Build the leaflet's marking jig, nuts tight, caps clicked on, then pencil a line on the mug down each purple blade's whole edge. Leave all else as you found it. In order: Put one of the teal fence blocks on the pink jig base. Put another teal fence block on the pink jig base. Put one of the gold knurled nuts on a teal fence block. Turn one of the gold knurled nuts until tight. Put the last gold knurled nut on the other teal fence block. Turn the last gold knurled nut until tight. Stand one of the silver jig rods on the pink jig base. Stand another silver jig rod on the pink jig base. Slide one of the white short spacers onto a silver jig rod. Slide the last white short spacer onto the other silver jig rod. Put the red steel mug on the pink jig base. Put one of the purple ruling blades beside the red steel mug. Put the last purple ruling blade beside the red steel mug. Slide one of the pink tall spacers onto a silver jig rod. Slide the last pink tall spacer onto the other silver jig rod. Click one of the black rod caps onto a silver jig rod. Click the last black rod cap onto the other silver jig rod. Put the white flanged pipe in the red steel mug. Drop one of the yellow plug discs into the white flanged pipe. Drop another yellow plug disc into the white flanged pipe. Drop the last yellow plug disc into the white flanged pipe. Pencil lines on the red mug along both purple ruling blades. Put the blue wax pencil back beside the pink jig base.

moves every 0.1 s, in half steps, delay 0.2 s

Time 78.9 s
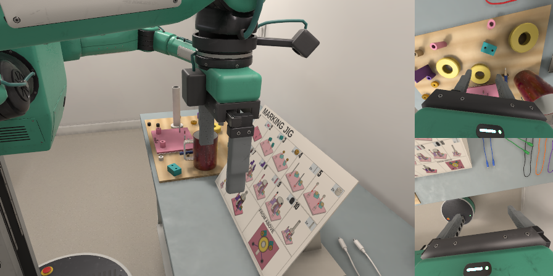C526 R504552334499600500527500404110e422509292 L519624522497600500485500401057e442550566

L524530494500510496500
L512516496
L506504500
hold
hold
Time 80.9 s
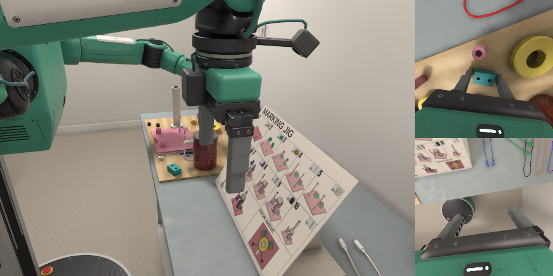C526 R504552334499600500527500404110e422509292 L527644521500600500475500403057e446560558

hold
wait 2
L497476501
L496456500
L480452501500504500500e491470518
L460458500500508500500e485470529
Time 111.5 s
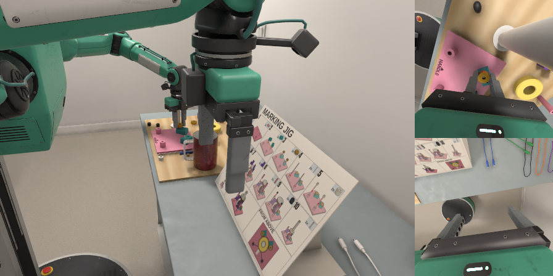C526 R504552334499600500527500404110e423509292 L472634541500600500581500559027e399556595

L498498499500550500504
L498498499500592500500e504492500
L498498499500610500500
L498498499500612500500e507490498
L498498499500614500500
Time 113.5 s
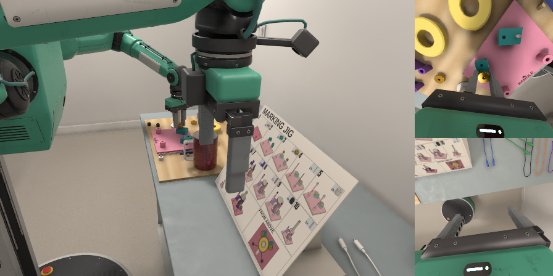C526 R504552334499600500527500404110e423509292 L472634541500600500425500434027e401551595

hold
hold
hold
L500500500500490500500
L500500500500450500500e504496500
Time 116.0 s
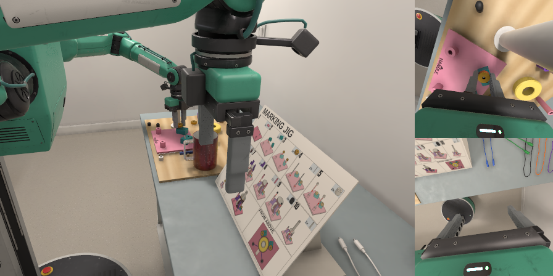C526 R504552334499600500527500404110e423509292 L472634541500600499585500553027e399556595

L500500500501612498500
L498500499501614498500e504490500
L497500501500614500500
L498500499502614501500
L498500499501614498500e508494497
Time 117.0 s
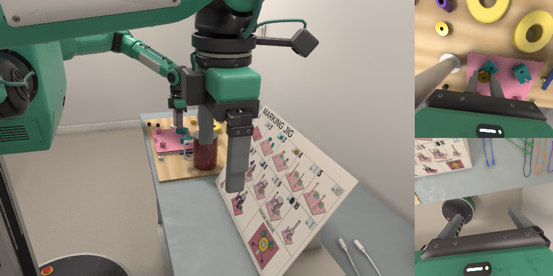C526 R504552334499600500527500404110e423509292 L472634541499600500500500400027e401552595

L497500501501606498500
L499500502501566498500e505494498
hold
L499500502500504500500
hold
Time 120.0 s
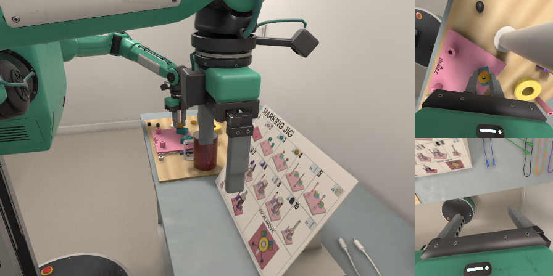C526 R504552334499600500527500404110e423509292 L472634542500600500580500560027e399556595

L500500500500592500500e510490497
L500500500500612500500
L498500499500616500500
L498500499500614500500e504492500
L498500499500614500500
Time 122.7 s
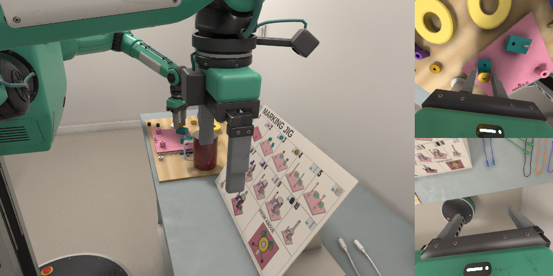C526 R504552334499600500527500404110e423509292 L472634541499600500463500407037e401552595

L497500501500386500500e500506500
L497500501500386500500
L498498499499386497500
L498498499499386497500e498508499
L498498499498388499500
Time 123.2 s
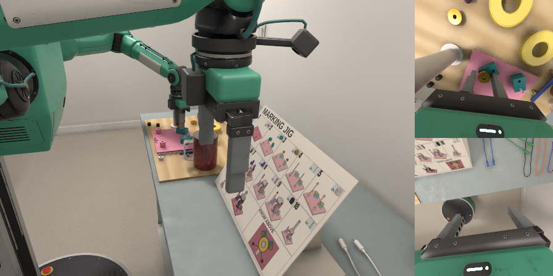C526 R504552334499600500527500404110e423509292 L472634542499600500566501425037e400554595

L498500499500388500500
L499500502500386500500e500506500
L499498502498386499500
L497498501498394499483
L496500500500434500500
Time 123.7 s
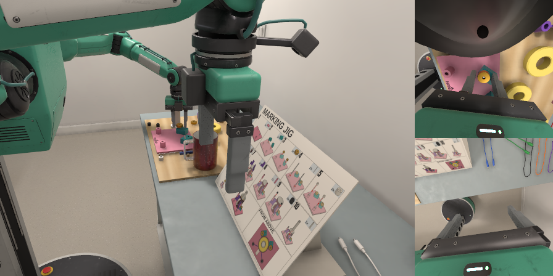C526 R504552334499600500527500404110e423509292 L472634542500600499597500523037e399556595

Le505498498
hold
L497500501500508500500
L497500501500548500500
L498500499500592500500e507492498
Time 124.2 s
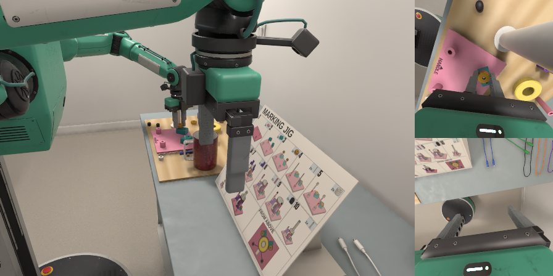C526 R504552334499600500527500404110e423509292 L472634542500600499581501558027e399556595

L498500499500610500500
L498500499500614500500
L498500499501614498500e504492500
L497500501501614498500
L497500501500614500500
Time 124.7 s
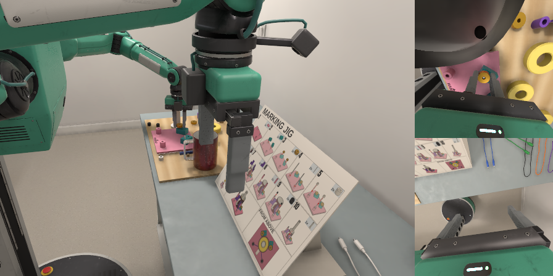C526 R504552334499600500527500404110e423509292 L472634542499600499596500473027e400554595

L497500501502614501500e507490498
L497500501502614501500
L497500501502614501500
L497498501500614500500
L497498501500614500500e508492497
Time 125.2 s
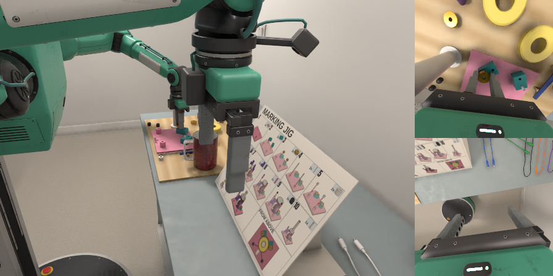C526 R504552334499600500527500404110e423509292 L472634542499600500521500402027e401553595

L497498501502614501500
L497498501503606499500
L497498501501566498500
L497498501500522500500
hold
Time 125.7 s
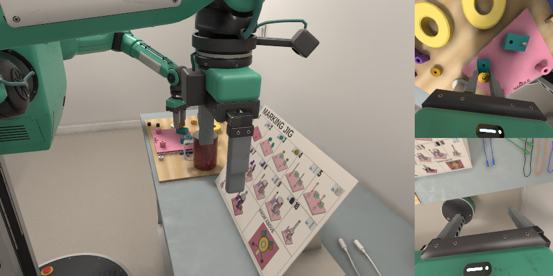C526 R504552334499600500527500404110e423509292 L472634541500600500428500431027e401551595

hold
L497498501500500500510
hold
hold
hold
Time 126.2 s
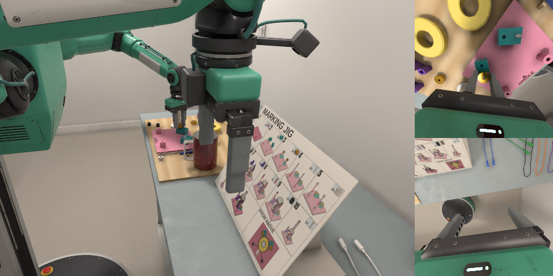C526 R504552334499600500527500404110e423509292 L472634542500600500425500434037e401551595

L500500500500492500500e504494500
L500500500500452500500e504494500
L497498501500410500500
L497498501500390500500
L497498501500386500500
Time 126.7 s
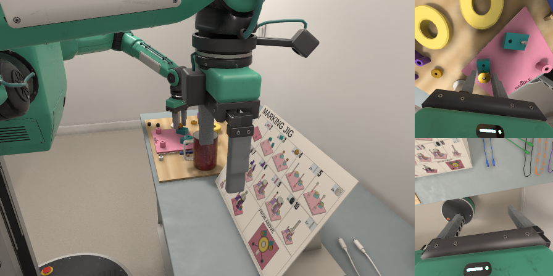C526 R504552334499600500527500404110e423509292 L472634542499600501453500412037e402551595

L497498501500386500500e500504500
L497500501498386499500
L498500499498386499500
L497500501500386500500e500506500
L497498501500386500500
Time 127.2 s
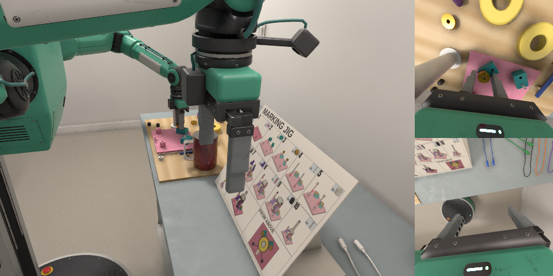C526 R504552334499600500527500404110e423509292 L472634542499600500557500418037e401554595

L498498499500386500500
L498498499500386500500e497506501
L499498502499386497500
L499498502499386497500e498506499
L497500501500394500483
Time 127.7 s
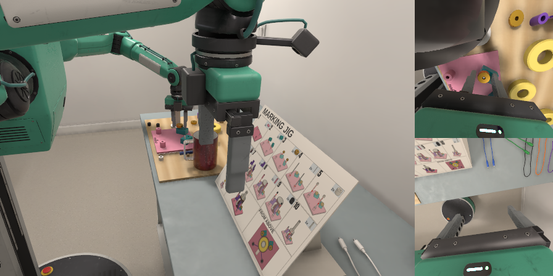C526 R504552334499600500527500404110e423509292 L472634542500600499599500512037e400555595

L498500499500434500500
hold
hold
L500500500500508500500
L500500500500548500504
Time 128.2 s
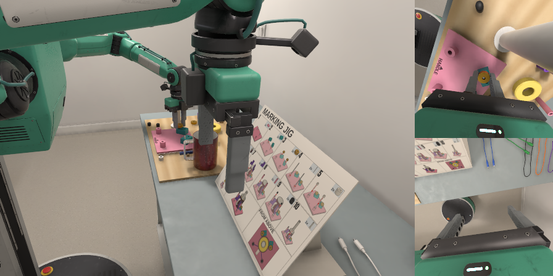C526 R504552334499600500527500404110e423509292 L472634542500600499581500559027e399557595

L500500500500592500500e507492498
L500500500500612500500
L498500499500616500500e507490498
L498500499500616500500
L498500499500616500500
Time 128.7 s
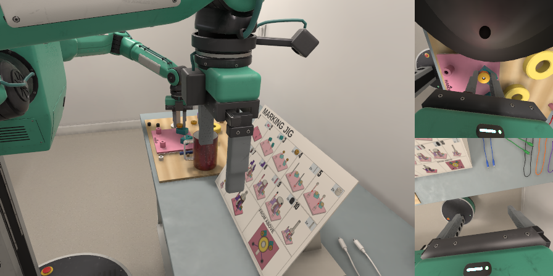C526 R504552334499600500527500404110e423509292 L472634542499600499599500484027e400555595

L498500499500614500500e507490498
L498500499500614500500
L498500499500614500500
L497500501500614500500e508494497
L497500501501614498500
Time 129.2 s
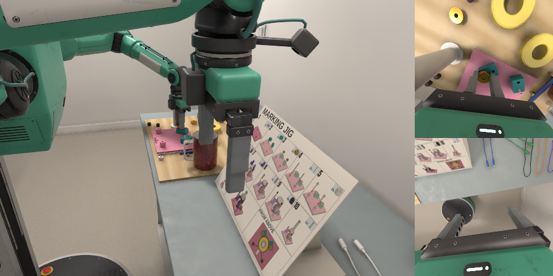C526 R504552334499600500527500404110e423509292 L472634542499600500531500405027e401553595

L497500501501614498500
L497500501502614501500e504494500
L497500501502606501500
L497498501502566501500
L497498501501522498500
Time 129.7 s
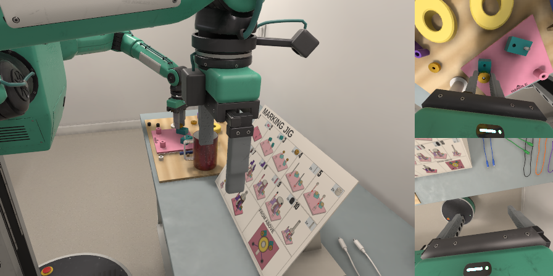C526 R504552334499600500527500404110e423509292 L472634541499600500432500426027e402551595

hold
hold
L497498501500500500510
hold
L499498502500492500500
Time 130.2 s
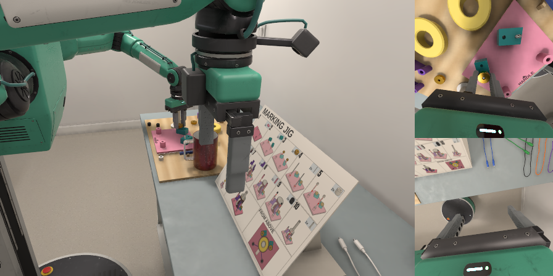C526 R504552334499600500527500404110e423509292 L472634541500600500425500434037e401551595

L499500502500452500500e505500498
L497500501500408500500
L497498501500390500500
L497498501500386500500e500504500
L497500501500386500500
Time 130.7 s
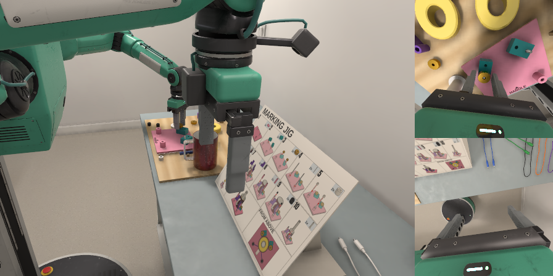C526 R504552334499600500527500404110e423509292 L472634542499600500473500404037e401552595

L498500499500386500500
L497500501500386500500e497508501
L497498501500386500500
L498498499499386497500e497502501
L498498499499386497500
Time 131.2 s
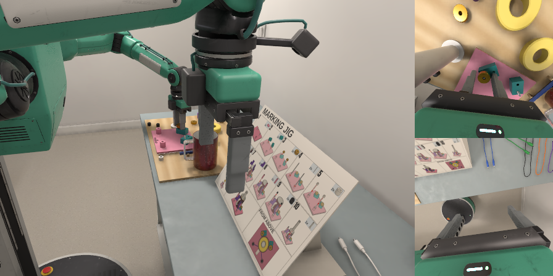C526 R504552334499600500527500404110e423509292 L472634542499600500573501432037e401554595

L497498501500386500500
L497500501500386500500
L500500500498388499500e501508498
L497498501498394499483
L497498501500434500500
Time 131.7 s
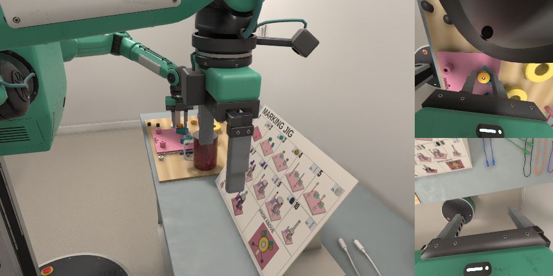C526 R504551334499600500527500404110e423509292 L472634542500600499594500533037e400556595

L498498499500478500500
hold
L500498500500508500500
L500498500500548500500e504494500
L500498500501592498504
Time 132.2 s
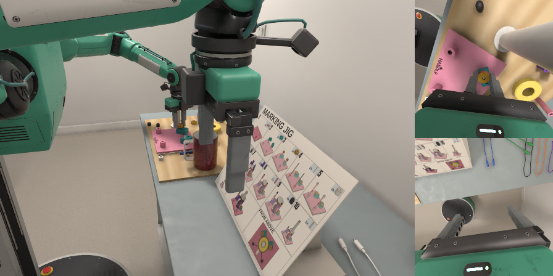C526 R504551334499600500527500404110e423509292 L472634542500600499582501557027e399557595

L500498500501612498500e507490498
L498498499500616500500
L498498499500614500500
L498498499500614500500e504492500
L498498499500614500500
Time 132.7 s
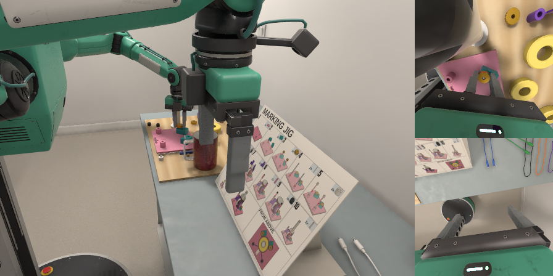C526 R504552335499600500527500404110e423509292 L472634542499600499593500463027e400555595

L498500499500614500500e507490498
L498498499501614498500
L497498501501614498500
L497498501500614500500e508492497
L497498501502614501500
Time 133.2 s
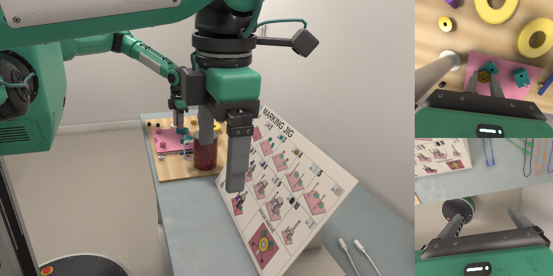C526 R504552334499600500527500404110e423509292 L472634542500600500510500401027e401553595

L497498501502614501500
L497498501502606501500e504492500
L497498501501566498500
hold
L497498501500504500500
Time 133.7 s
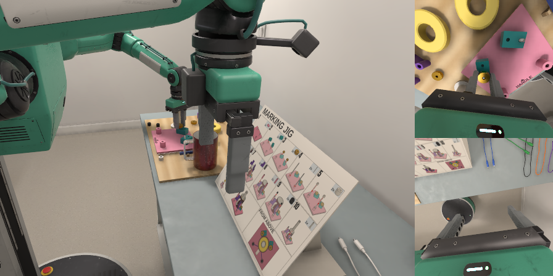C526 R504552334499600500527500404110e423509292 L472634541500600500426500432027e402551595

hold
hold
L497498501502500501510
hold
hold
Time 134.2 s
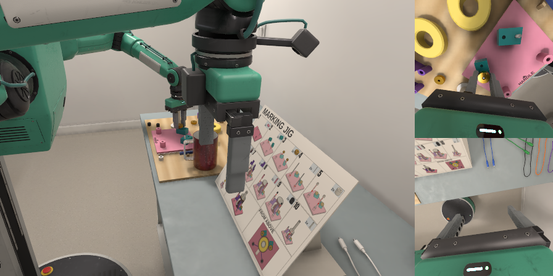C526 R504552334499600500527500404110e423509292 L472634541500600501425500434030e402551595

L497500501
L497500501498492499500
L497500501498450499500
L497498501500408500500
L497498501500390500500e503502499
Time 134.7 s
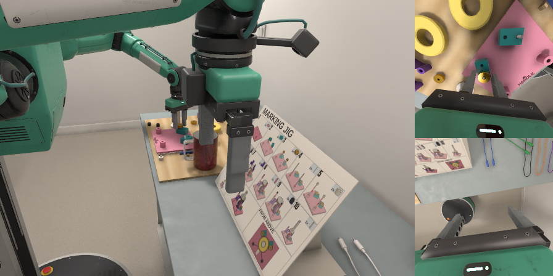C526 R504552334499600500527500404110e423509292 L472635542500600500437500423037e401551595

L499498502500386500500
L500498500500386500500
L498500499500386500500
L497500501498386499500e501506498
L497498501499386497500
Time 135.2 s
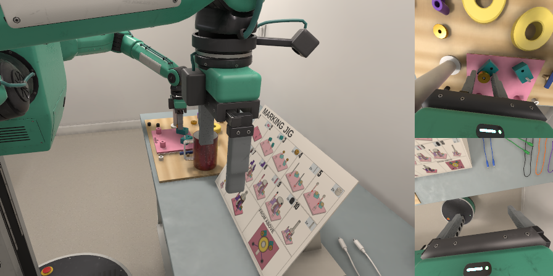C526 R504552334499600500527500404110e423509292 L472635542499600500538501407037e401554595

L497498501500386500500
L496500500500386500500e500506500
L498498499500386500500
L500498500498386499500
L499498502498386499500e498508499
